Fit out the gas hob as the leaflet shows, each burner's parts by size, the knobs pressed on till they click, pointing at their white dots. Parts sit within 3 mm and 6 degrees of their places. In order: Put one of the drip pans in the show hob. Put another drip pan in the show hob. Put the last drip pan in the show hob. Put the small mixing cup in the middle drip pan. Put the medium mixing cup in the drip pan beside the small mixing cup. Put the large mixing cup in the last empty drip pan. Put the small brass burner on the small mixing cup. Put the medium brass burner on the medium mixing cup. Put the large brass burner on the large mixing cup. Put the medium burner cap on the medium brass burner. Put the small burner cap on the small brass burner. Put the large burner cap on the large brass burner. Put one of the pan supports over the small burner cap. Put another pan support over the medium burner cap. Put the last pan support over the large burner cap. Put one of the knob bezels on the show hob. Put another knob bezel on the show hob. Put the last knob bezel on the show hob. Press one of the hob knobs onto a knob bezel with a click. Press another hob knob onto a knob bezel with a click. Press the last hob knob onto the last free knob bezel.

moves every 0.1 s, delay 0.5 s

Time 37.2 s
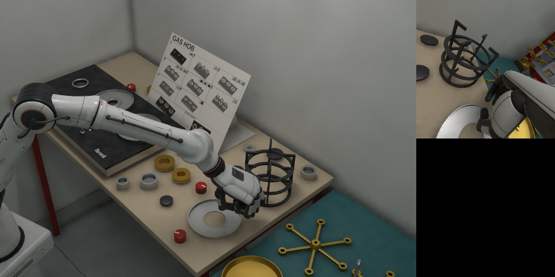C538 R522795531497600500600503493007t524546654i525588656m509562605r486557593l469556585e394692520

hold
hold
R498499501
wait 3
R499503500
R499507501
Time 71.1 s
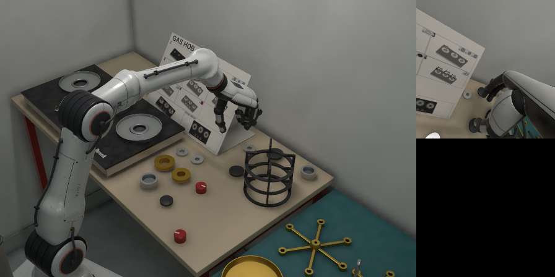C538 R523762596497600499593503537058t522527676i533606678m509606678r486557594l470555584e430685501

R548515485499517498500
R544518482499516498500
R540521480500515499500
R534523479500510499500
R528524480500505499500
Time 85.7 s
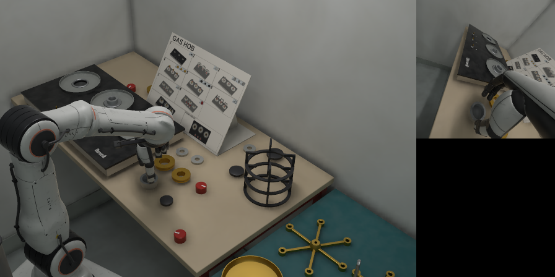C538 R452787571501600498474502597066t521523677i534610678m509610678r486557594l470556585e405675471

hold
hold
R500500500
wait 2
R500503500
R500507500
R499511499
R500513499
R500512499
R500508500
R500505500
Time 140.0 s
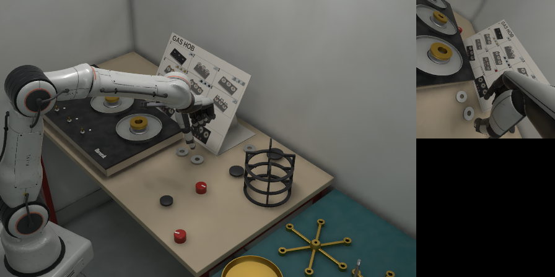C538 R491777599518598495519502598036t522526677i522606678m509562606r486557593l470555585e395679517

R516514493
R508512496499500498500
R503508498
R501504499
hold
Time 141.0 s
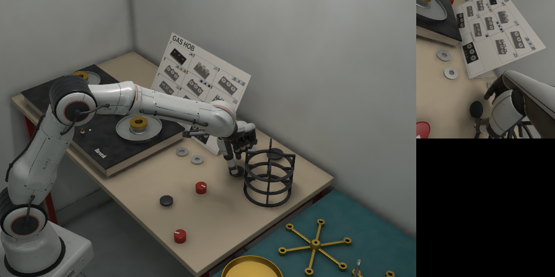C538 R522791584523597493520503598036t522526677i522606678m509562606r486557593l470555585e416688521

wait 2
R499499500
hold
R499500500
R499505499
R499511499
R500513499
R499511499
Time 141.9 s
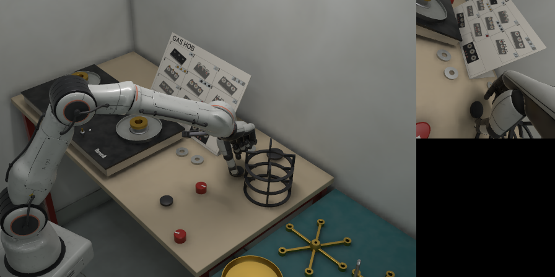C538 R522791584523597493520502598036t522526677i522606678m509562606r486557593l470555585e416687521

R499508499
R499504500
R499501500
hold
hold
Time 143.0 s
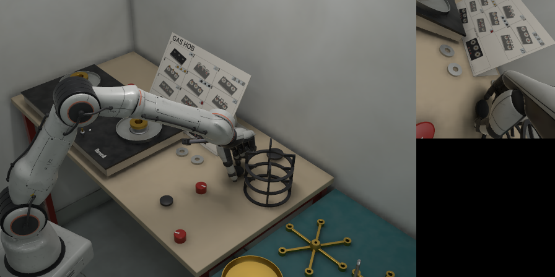C538 R522797584523597493520502598036t522526677i522606678m509562606r486557593l470555585e418689521

Rm500500495r500500496l501501496
Rt500506499m500500495r500500496l501501496
Rr500500496
Rm500500496r500501496l500501497
Rm500500496r500501496l500500497
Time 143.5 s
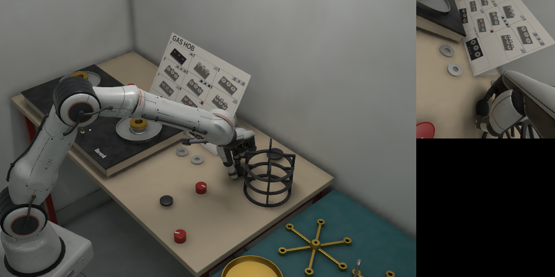C538 R522797584523597493520502598026t522534676i522600678m509561602r486557591l470556582e418689521

R499499499m500500496r499501496l500501497
R498494500m500500496r499501497l500501497
R494488502
R486483507m500502498r500502498l500501498
R477482511500501500500
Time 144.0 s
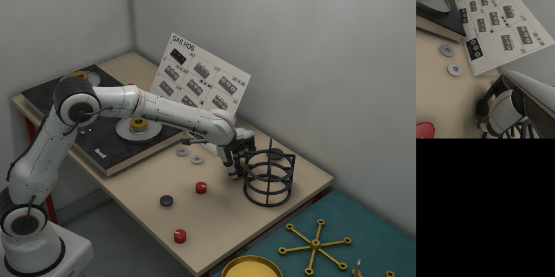C538 R522797584523597493520502598026t522534676i522600678m509561595r486558584l470558577e418689521

R468482516500502500500
R461481520
R455481523500501500500
R451482524500502500500
R448481525
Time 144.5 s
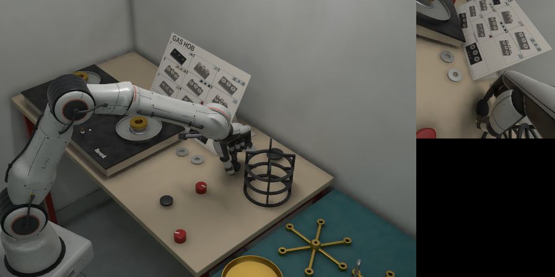C538 R518793586523597493520502598026t522534676i522600678m509563590r486560580l469559573e415687521

R449482525500501501500
R449482525500502501500
R450483525
R450483525500502501500
R450485525
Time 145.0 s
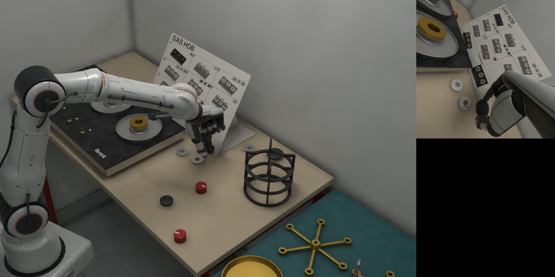C538 R495783598524597492524502597027t522534676i522600678m509563590r486560580l469559572e398680519

R451486524500502501500
R452488523
R457490521500501501500
R464494519500501501500
R472498515500501501500
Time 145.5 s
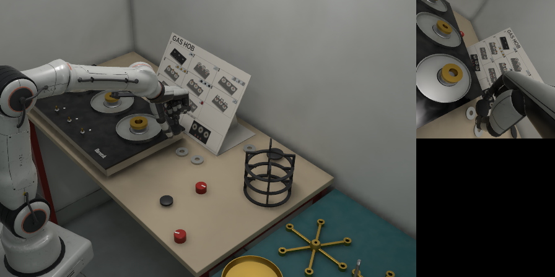C538 R467774612524597492527502596027t522534676i522600678m509563590r486560580l469559572e383676513

R479501510
R487503505501501501500
R492503503
R497502501
R499501500
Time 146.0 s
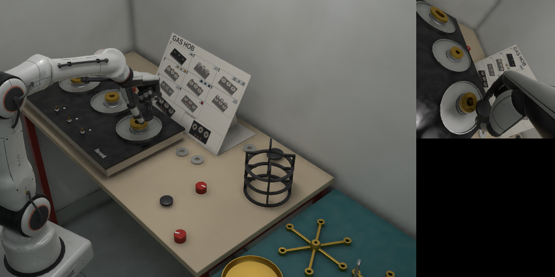C538 R444769624524597491530502595027t522534676i522600678m509563590r486560580l469559572e377675510

hold
hold
hold
hold
hold
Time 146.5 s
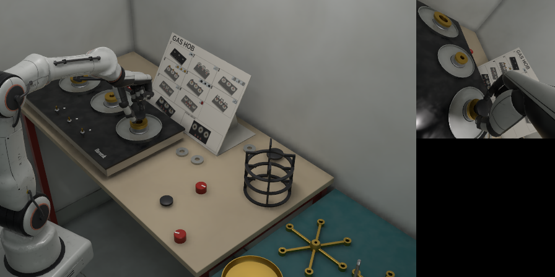C538 R439771627523597491531502595027t522534676i522600678m509563590r486560580l469559572e377676511

R501499499
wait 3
R500500499
R500503500500500501500
R500504500
R500504500500500501500
R500504499
R500505498
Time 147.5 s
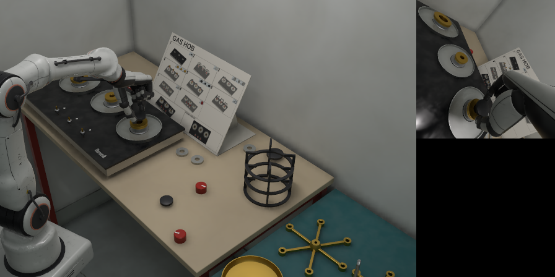C538 R439771627523597491531502595027t522534676i522600678m509563590r486560580l469559572e377676511

R500504499
R500504499
R500503499t500503500i500497500
R500502499t500499500i500499500
R500500499i500501500
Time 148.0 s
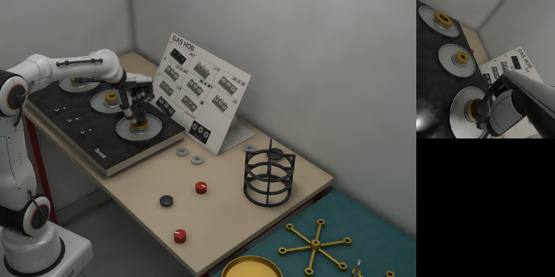C538 R439773627522597491531502595027t522534676i522600678m509563590r486560580l469559572e378676512

Rt500499500i500502500
Rt500498500i500503500
Rm500500501r500500501l500500501
Rt500497500m500499507r500497504l500499502
Ri500501500m500498510r500498509l501497507
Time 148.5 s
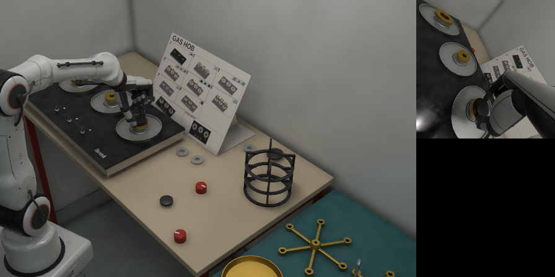C538 R439775627522597491531502595028t522533677i521600678m509563590r486560580l469559572e378676512

Rm500498510r500499506l501498504
Rm500500508r500499504l501498507
Rr500500503l501499506
Rr500500503
Rm500500501r500500503
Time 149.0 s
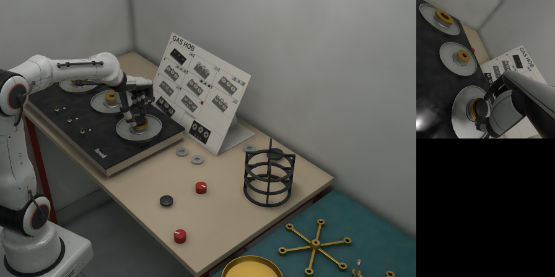C538 R439775627522597491531502595032t521530676i521603678m509563592r486559581l469559573e378676512

R500494499r500500503l500500501
R500484499r500500503
R500479499m500500501
R500482499
R500488500
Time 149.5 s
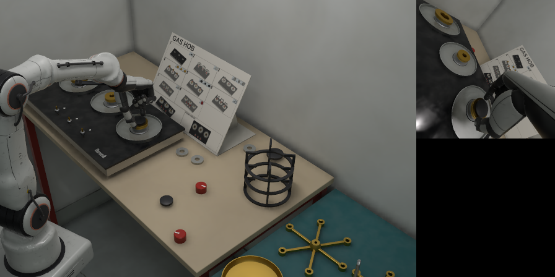C538 R439775627522597491531502595033t521529676i522604678m509562604r486557590l470556583e378676512

hold
R500499499
hold
hold
Rt500498500i500502500m499500501
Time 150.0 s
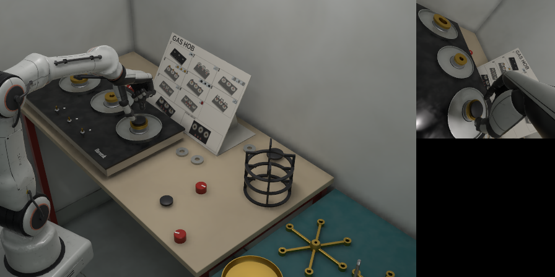C538 R439768627522597491531502595033t521529676i522604678m509561605r486557594l470556584e377675510

Rt500489502i501513502m499501512
Rt500474502i506529502m497519547
Rt500468501i507531501m497561567
Rt500469497i508527497m500580553
Rt500480496i507516496m503564521
Ri505508498
Rm501511499
hold
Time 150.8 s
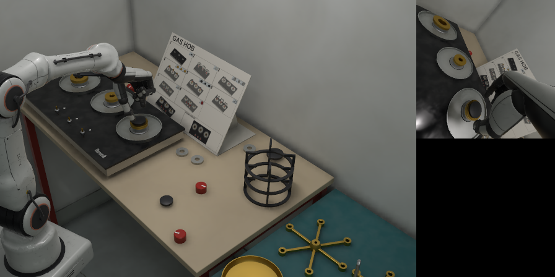C538 R439767627522597491531502595054t521516678i523620680m508563625r486557594l470556584e377675510

hold
hold
hold
hold
hold
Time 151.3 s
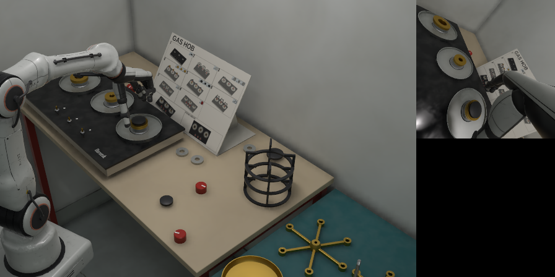C538 R439767627522597491531502595136t521484675i534649677m509647678r486557594l470556584e377675510

R504499490500501501500t500511502i500496501m500495500
R508499479500502502500t500516502i500490501m500489500
R513501468501503503500t500516501i500487500m500487500
R518505459502504503500t500511500i500489500m500487501
R524510451502505504500t500511500i500490500m500487501
R527512446501506504500t500513500i500488500m500488500
R528514445501506504500t500513500i500489500m500488500
R527515445501506504500t500510500i500489500m500488500
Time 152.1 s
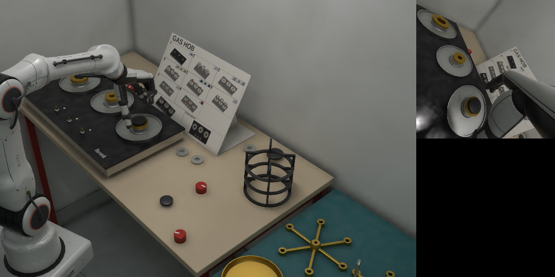C538 R441767623520597490532503595128t521494677i534643678m509644678r486557594l470556584e376675508

R527516443501506505500t500509500i500489500m500488500
R524516443500506504500t500508500i500489500m500488500
R521517444500506504500t500508500i500488500m500488500
R517517446500506504500t500508500i500495500m500495500
R513516451500505503500t500502500i500494500m500495500
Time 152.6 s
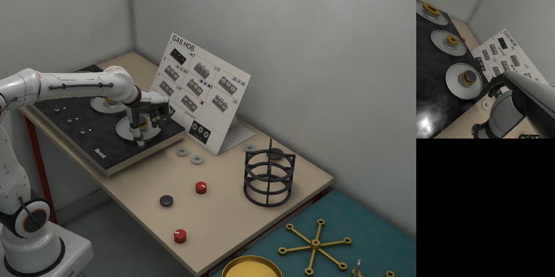C538 R453773597512599493541501591087t521514677i534623678m509623678r486557594l470556584e368676498

R508516458500504502500t500503500i500496500
R504514467499503502500t500501499i500498499m500498499
R502511476499502502500t500507499i500497499m500496499r500500497l501500497
R501508486t500501500i500499500m501500500r499500500l501500500
R500507492499501501500
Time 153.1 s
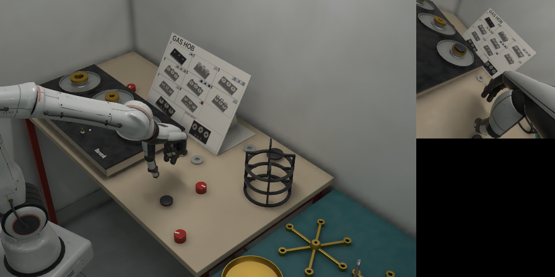C538 R464782566503600497550501586056t521528677i534606678m508605678r486557594l470556584e363676500

R500504496r500500502l500500502
R500502498
hold
hold
hold
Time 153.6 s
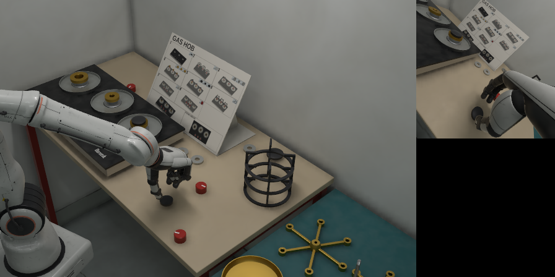C538 R466788550499600499555501584047t521533676i534601678m509600677r486557592l470556583e363676502

hold
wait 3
R500504500
R500508500
R499512500
R499513500
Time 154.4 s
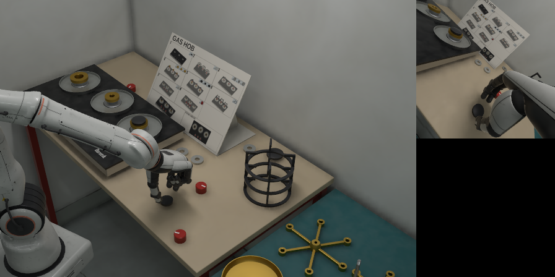C538 R466790549499600498555502583050t521531677i534602678m509602678r486557594l470556585e364676502

R500512500
R500508500
R500505500
R500503500
hold
hold
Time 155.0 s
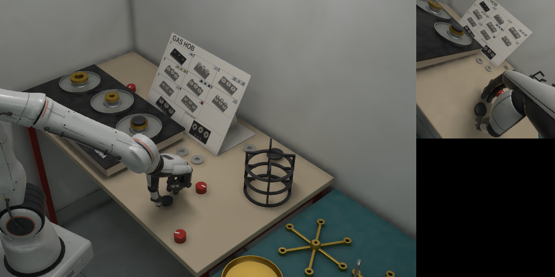C538 R466795549499600498555503583050t521531677i534602678m509602678r486557594l470556585e367676503

Rt500503500i500497500m500497500
Rt500509500i500492500m500491500
Rt500502500i500499500m500499500
Rt500505499i500498499m499498499r500500498l500500498
Rt500508498i499496499m499497498r500500496l501500496
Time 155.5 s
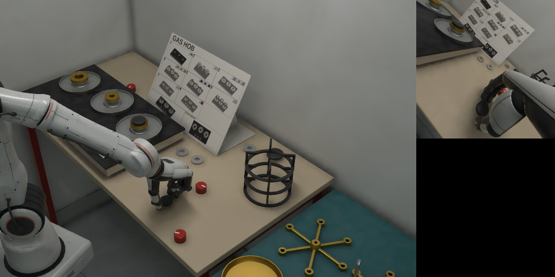C538 R466797549499600498555502583050t521531677i534602678m509602678r486557594l470556585e369675503

Rm500495499r500500496l501501496
Rr500500496l501501496
Rr500500496l501501496
Rr500500496
Rt501506499r500501496l500501497
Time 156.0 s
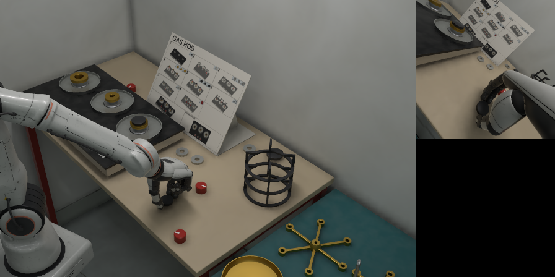C538 R466797549499600498555502583039t521537676i534597677m509597677r486557593l470556584e369675503

Rr499501496l500501497
hold
Rr499501496l500501497
R499499500
R499493501
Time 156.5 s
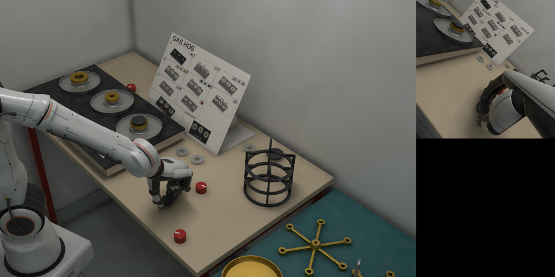C538 R466797549499600498555502583036t521539676i533595678m509596677r486557586l470557577e369675503

R498486504r500502499l500501499
R494481512
R489478522500499500500
R485477532500498500500r500502499
R481477539500498500500
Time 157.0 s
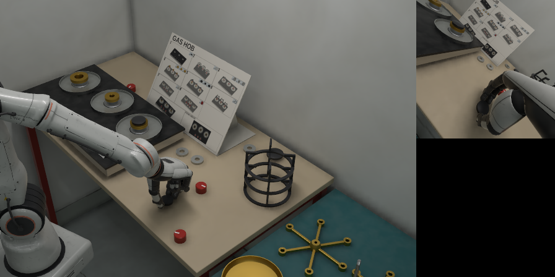C538 R466797549499600498555502583035t521539676i533595678m509596677r486558581l469559573e368675503

R478478545500498500500
R476478551501497501500
R475480553501497501500
R474481554501497501500
R474482554501497500500
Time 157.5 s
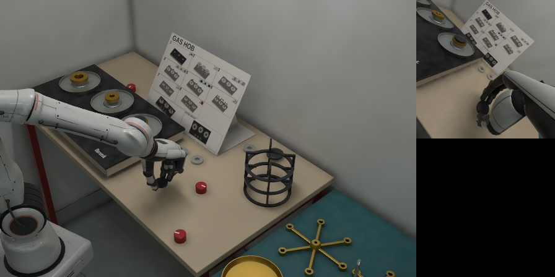C538 R461786561499600497554503584035t521539676i533595678m509596677r486561579l469560572e361676500

R474482554502497500500
R474483553502497501500
R474482553
R474483554502498501500
R474483554502497501500
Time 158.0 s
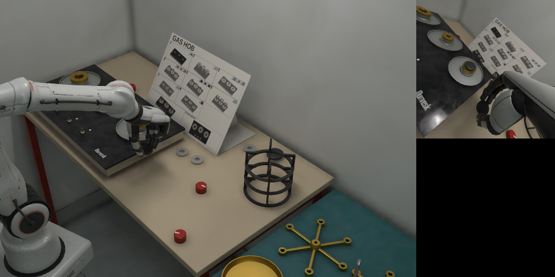C538 R448775589500600496550503587035t521539676i533595678m509596677r486561579l469560572e362677495

R475483554501497501500
R475483554501497500500
R475485553502497500500
R474488553502497501500
R475496552501497501500
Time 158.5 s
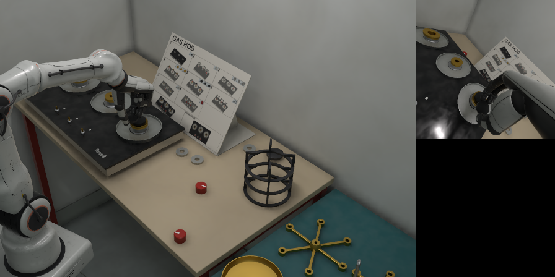C538 R432765622500600497545503589035t521539676i533595678m509596677r486561579l469560572e374675504

R477505550501497500500
R481514542502498500500
R485520533
R491522521502499501500
R496520511
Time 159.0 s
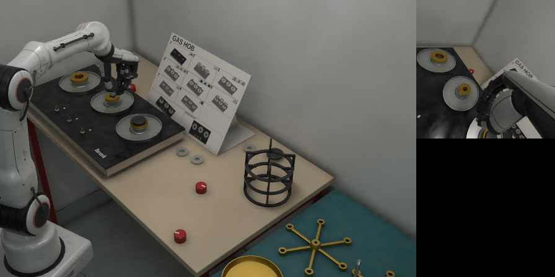C538 R420758649500600497541503591035t521539676i533595678m509596677r486561579l469560572e379677519

R499515503
R500510500
R501506499
hold
R501500498
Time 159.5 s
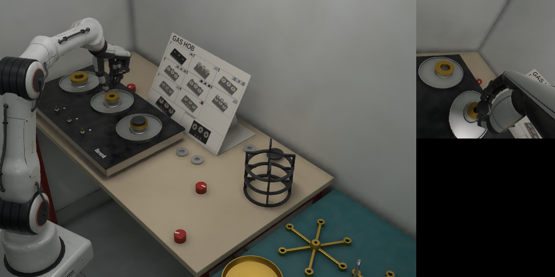C538 R411767668500600497538503592035t521539676i533595678m509596677r486561579l469560572e381682537

hold
hold
hold
hold
hold
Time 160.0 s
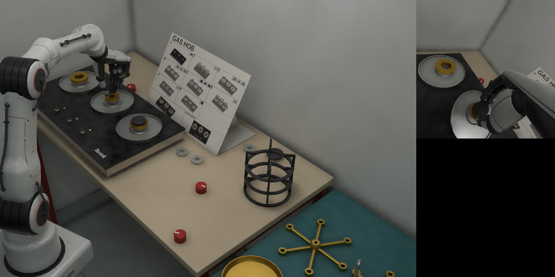C538 R411771669500600498538502592035t521539676i533595678m509596677r486561579l469560572e381682539

R501498498
R501498497
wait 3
R500500499
R500502498
R500503498
R500503498
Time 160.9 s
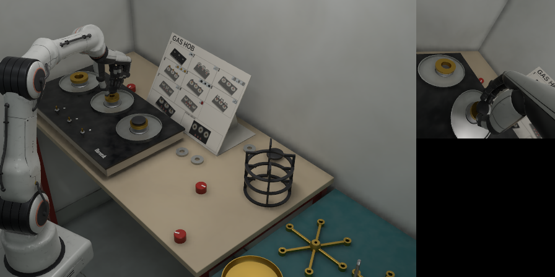C538 R411771668500600498538502592035t521539676i533595678m509596677r486561579l469560572e381682538

R500504499
R500504499
R500504499
R500503498
R500502498t501503500i500499500m500498500
Rt500501500i500499500m500499500
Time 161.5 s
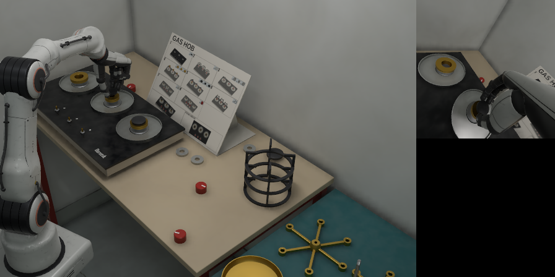C538 R411773668500600498538502592035t521539676i533595678m509596677r486561579l469560572e381682538

Rt500499500i500501500m500501500
R500500499t500499500i500502500m500502500
Rt500498500i500503500m500503500
Rt500498500m500504500
hold
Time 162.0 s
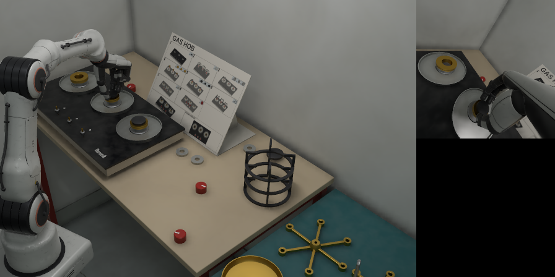C538 R411775668500600498538502592036t522538676i533596678m509596678r486561579l469560572e382683539

Rt500498500m500503501r500499501l500499501
Rt500498500i500501500r500498506l501497504
Rt500498500r500498505l501497508
Ri500501500r500498508l500499505
Rt500499500i500501500r500500505l500500503
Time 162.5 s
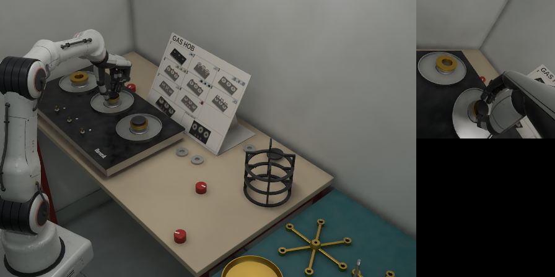C538 R411775668500600498538502592042t521536676i533599678m509599677r486561579l469560572e382683539

Rr499501505l501500502
Rr500500503l501500502
Rr500500503l500500502
R500493498r500499502l500500502
R500484498r500499502l500500502
